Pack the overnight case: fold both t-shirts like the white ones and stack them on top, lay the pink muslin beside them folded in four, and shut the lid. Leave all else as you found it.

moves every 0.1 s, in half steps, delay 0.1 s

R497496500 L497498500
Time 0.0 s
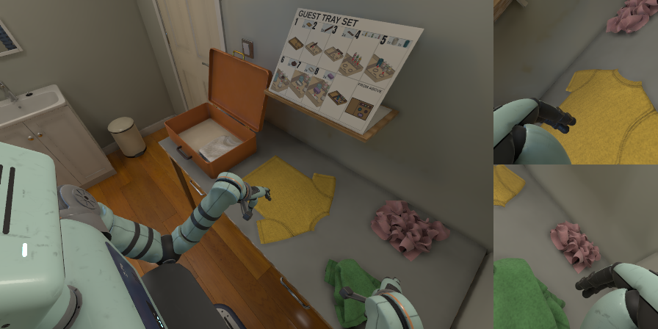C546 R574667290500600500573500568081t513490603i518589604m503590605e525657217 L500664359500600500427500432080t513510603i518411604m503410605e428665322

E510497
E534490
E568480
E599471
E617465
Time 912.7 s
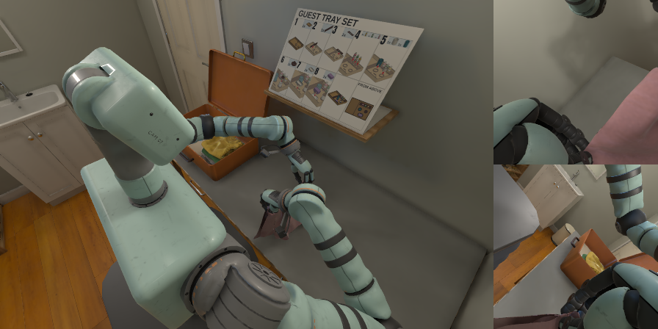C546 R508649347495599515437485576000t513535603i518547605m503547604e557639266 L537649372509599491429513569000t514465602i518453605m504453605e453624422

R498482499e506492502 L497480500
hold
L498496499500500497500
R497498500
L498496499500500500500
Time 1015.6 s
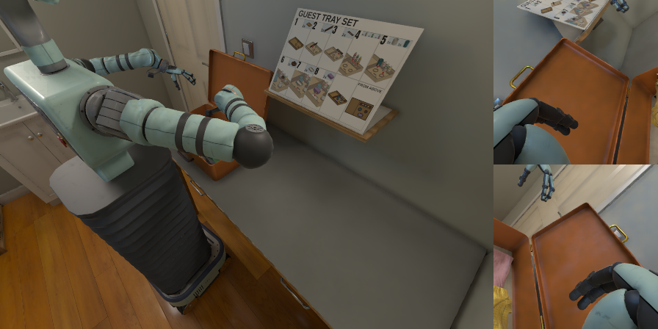C546 R477627443500597526499474597050t512508605i518571606m503570606e498579340 L414630521531595500405531502073t513502605i518417606m504415605e308596502

R513506471500510500500 L522468490501484489500i500502499m500505500
R514508470500508500500 L524468488501484489500t500496500i500502499m500505500
R513508471500508500500 L524468488500484490500i500503500m500505500
R513506471500508500500 L527468489501484492500t500496500i500505500m500505500
R513506471500508500500 L528468487501486492500t500496500i500505500m500505500
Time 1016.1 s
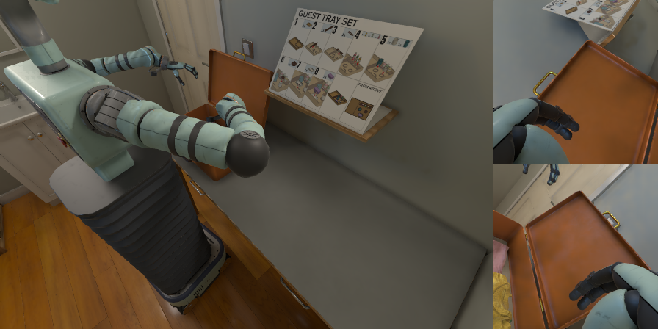C546 R482630435502596526508474596050t512508605i518571606m503570606e495577331 L422621518540592507409540487061t513497605i518423605m504423605e311598503

R514508470500508500500 L530466489501486489500t500496500i500504500m500505500
R513510471500508500500 L530466489501484489500t500496500i500505500m500505500
R514508473500510500500 L531466488501482489500t500496500i500505500m500505500
R514510473500510500500 L537462485506480488500t500496500i500505500m500504500
R513510471497510500500 L543460486507478487500t500496500i500505500m500505500
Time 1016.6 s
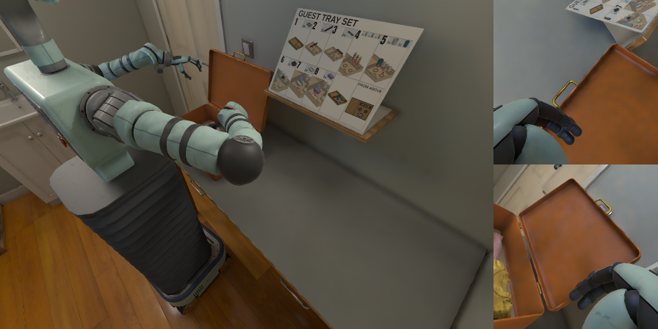C546 R486633428503596526515474595050t512508605i518571606m503570606e493575326 L430613516546588514416548475049t513492605i517430605m504430605e318604502

R511512473497510500500 L548456487507478487500t500496500
R513512474500510500500 L552454488507478487500t500499500i500501500m500501500
R514512473500510500500 L555458489507478487500t500494499i500504499m500502499
R514512473499510498500 L558460492507478487500t500496500i500505500m500505500
R513514474499510498500 L557466497506478488500t500496500
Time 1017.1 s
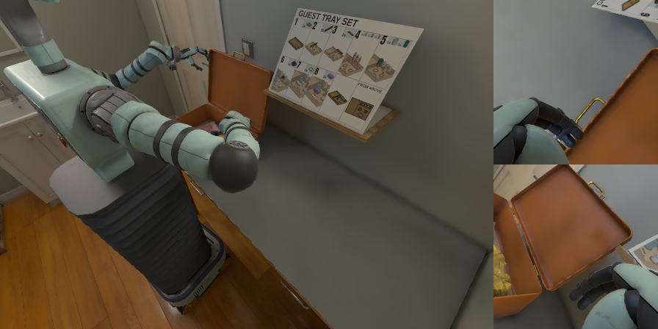C546 R490637421506597524524475594050t512508605i518571606m503570606e490573321 L445602513552580529430560462039t513486604i517435605m504435605e337613498

R510514474498510501500 L554474503506480488500i500501500m499500500
R510512474498510501500 L552482510507482489500t500493499i500504499m500501499
R511510476497510500500 L548490515507486492500t500499500i500501500m500501500
R510510474497510500500 L548494521505490496500t500496499i500503500m500503500
R510510474498510501500 L551494528505490496500t500501501i500499501m500501501
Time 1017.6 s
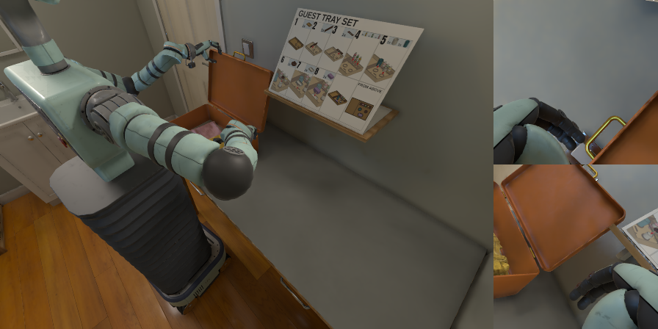C546 R494641414507597522533477591050t512508605i518571606m503570606e488573317 L461597516553574542442568454029t513481604i517440605m504438605e356615492

R510512474498510501500 L554494531503492495500t500497500i500502500
R508512475497510500500 L552496532502492496500t500501500i500499500e546470499
R506508479497508500500 L541496528503494497500
R501504486 L525496521
R499498493498502501500 L510498512502498499500
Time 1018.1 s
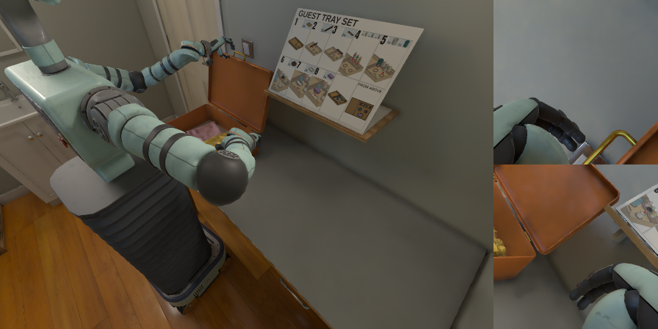C546 R497645407508598520541479589050t512508605i518571606m503570606e485572313 L475596525552571547448570452029t513481604i517440605m504439606e370608491

hold
hold
L494496499
hold
R497498500
L496498501
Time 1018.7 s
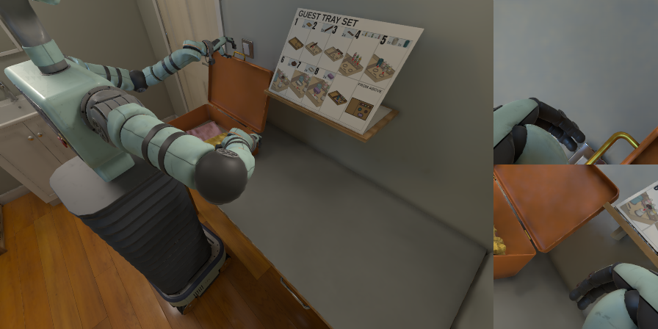C546 R497645407508598519541479589050t512508605i518571606m503570606e485571313 L475596525552571548448571452030t513482604i517439605m504439606e371608490

L494496502
hold
hold
hold
L500498503
L504500505
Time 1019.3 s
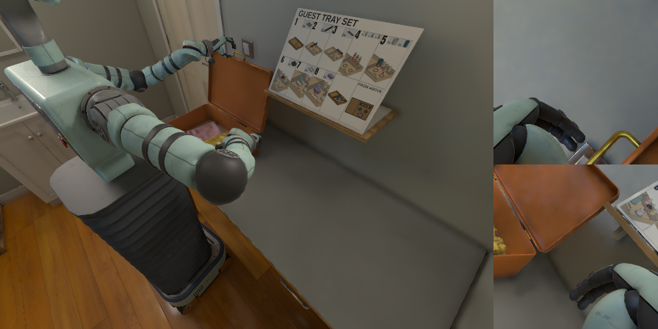C546 R497645407508598519541479589050t512508605i518571606m503570606e485571313 L475596526552571548448571452030t513482604i517439605m504439606e370608491

L505500506
L506502508
L506502508
L506500508
L508500509
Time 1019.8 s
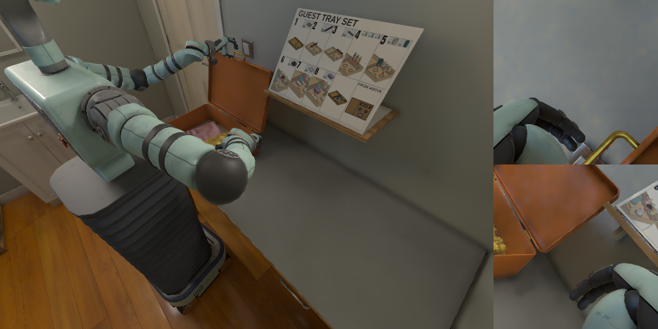C546 R497645407508598519541479589050t512508605i518571606m503570606e485571313 L478597528552571548448571452030t513482604i517439605m504439606e372607490

L508502509
L506502508
L506500508
L505500506
L503498503
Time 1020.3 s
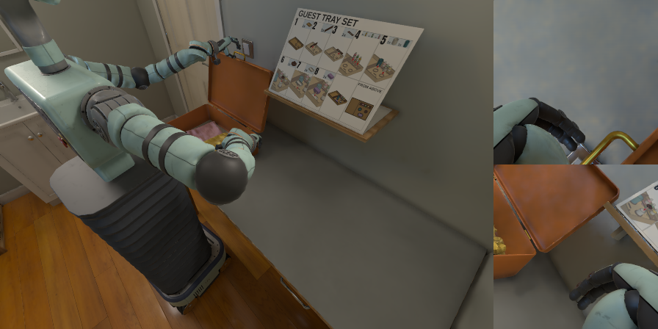C546 R497645407508598519541479589050t512508605i518571606m503570606e485571313 L481598530552571548448571452030t513482604i517439605m504439606e374604490

L498498501
hold
hold
hold
L498496501
L500498503
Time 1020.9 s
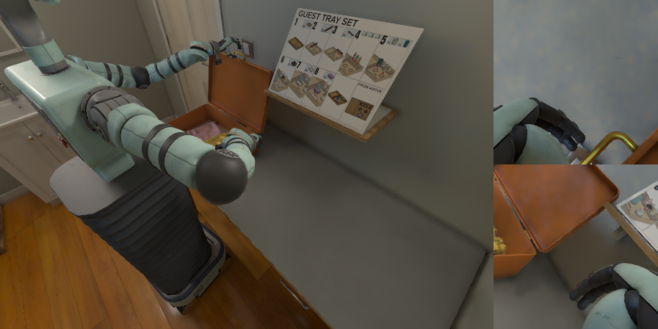C546 R497645407508598519541479589050t512508605i518571606m503570606e485571313 L481599531552571548448571452030t513482604i517439605m504439606e375604490

L501498504
L502498506
L505498506
L505498506
L503500507
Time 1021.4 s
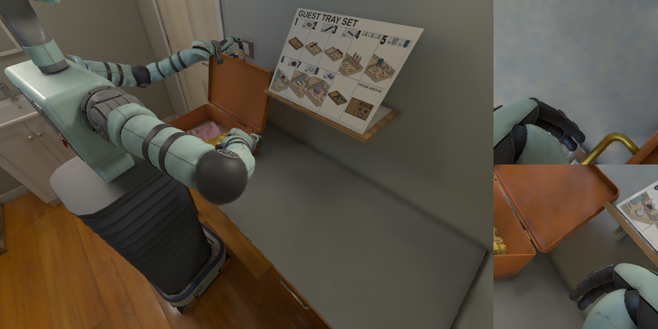C546 R497645407508598519541479589050t512508605i518571606m503570606e485571313 L483599532552571548448571452030t513482604i517439605m504439606e376603490

L503500507
L503498507501500502500
L504498505
hold
hold
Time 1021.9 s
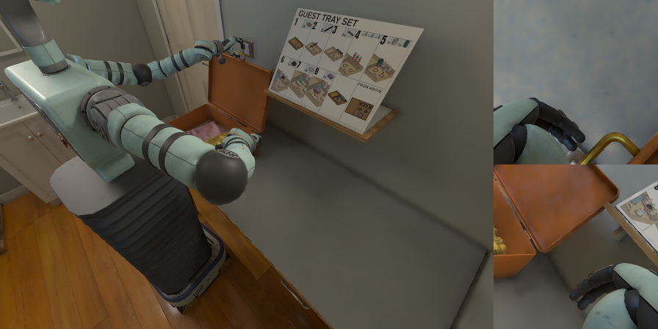C546 R497645407508598519541479589050t512508605i518571606m503570606e485571313 L485600534551571548448571452030t513482604i517439605m504439606e378601490

hold
L494498499499500498500t500498500i500502500m500503500
L494500499t500495499i500503499m500503499
L493500498t500499500i500502500
L495500497t500497501i500504501m500505500
L495500497t500498501i500503501
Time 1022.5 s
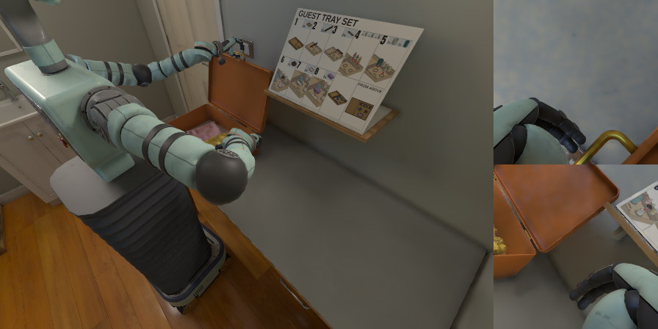C546 R497645407508598519541480589050t512508605i518571606m503570606e485571313 L485600534552571548448571452024t513479604i517442605m504442605e378601490

L493500495t500497500i500505500m500504500
L492500496t500495500i500506500m500505500
L493502498t500495500i500506500m500505500
L495502497i500505500m500505500
L495500497t500495500i500506500m500505500
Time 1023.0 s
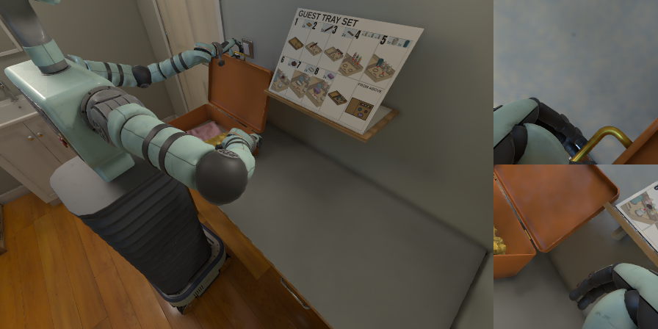C546 R497645407508598519541480589050t512508605i518571606m503570606e485571313 L484602533552571548448571452010t513473605i517450606m504450605e377603489

L493500498t500495500i500507500m500505500
L493500498t500495500i500507499m500505500
Lt500495500i500503499m500501500
Lt499495500
Lt500498499i500505498m500501499
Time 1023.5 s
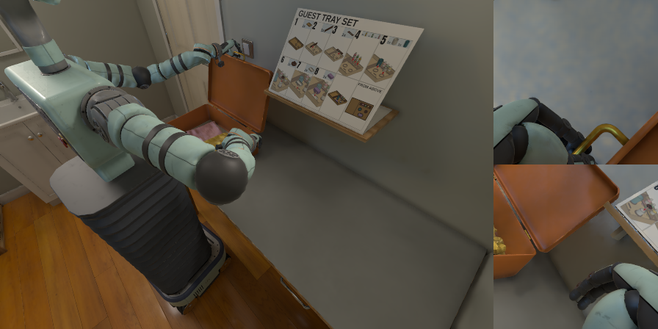C546 R497645407508598519541479589050t512508605i518571606m503570606e485571313 L483602533552571548448571452000t513467605i518454606m504455605e376604489

L496498498t501491496i499511496m500505498
Lt502482491i499517493m500508496
Lt503476488i498519491m500508496
Lt503478488
Li500518491
Lt503479489
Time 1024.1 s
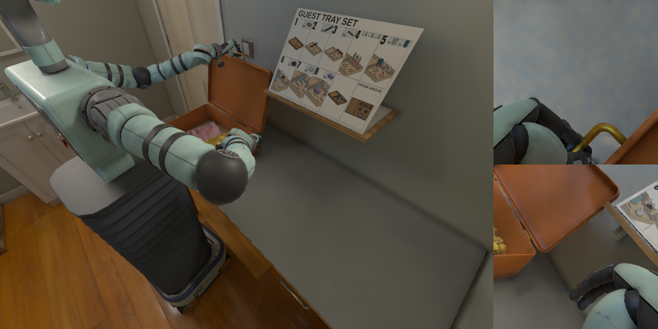C546 R497645407508598519541480589050t512508605i518571606m503570606e485571313 L483602533552571548448571452000t512463603i518457605m503460603e376604489

L491494495
L487492490
L481490487i498518491
L479490484t504479489e484506505
L475488479
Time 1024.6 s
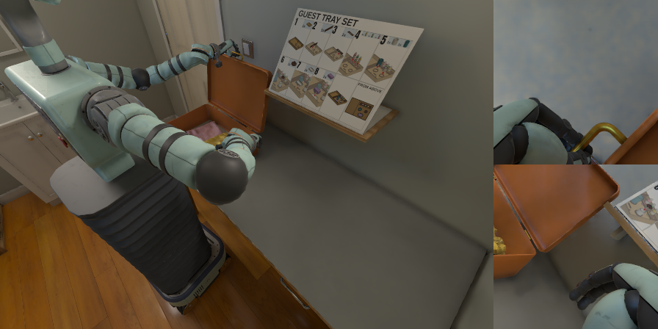C546 R497645407508598519541480589050t512508605i518571606m503570606e485571313 L481601530552571548448571452000t512463603i518457605m503460603e375606489

L470486476m501505498
L467486472498500501500
L466488471
L464488468
L459488466498500501500
